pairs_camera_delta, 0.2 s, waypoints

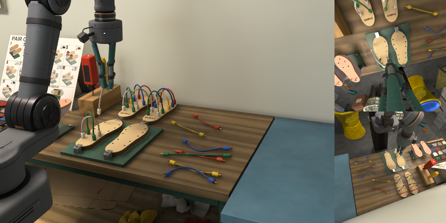R -186 -86 1286, 0 94 33, 100 -1 4, 13. Base. Camera 598, -6 -92 -39

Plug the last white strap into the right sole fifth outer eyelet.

position x=+0 y=+0 z=+0 grip=-13 | base forward=+0 left=-1 turn_left=+0.0
